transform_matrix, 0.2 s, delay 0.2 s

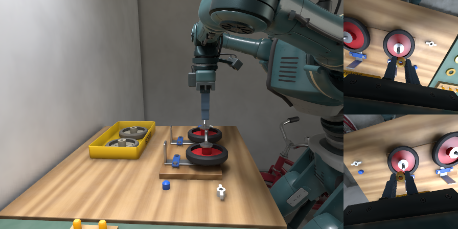R 343 -97 968, 0 -1 -100, 1 100 -1, 21. L 349 89 969, 0 0 -100, 1 100 0, 21. Base. Camera 369 771 1137, 10 -97 -24, -99 -10 -3
right matrix: -1.000 0.009 0.002 0.343 0.009 1.000 -0.013 -0.097 -0.002 -0.013 -1.000 0.968; gripper: 0.021
left matrix: -1.000 0.010 0.005 0.349 0.010 1.000 0.003 0.089 -0.005 0.003 -1.000 0.969; gripper: 0.021
base: 0.000 0.000 0.000

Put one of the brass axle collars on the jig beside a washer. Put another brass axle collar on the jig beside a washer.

right matrix: -1.000 0.008 0.005 0.345 0.008 1.000 -0.008 -0.089 -0.005 -0.008 -1.000 0.968; gripper: 0.000
left matrix: -1.000 0.010 0.004 0.345 0.010 1.000 -0.002 0.080 -0.004 -0.002 -1.000 0.969; gripper: 0.000
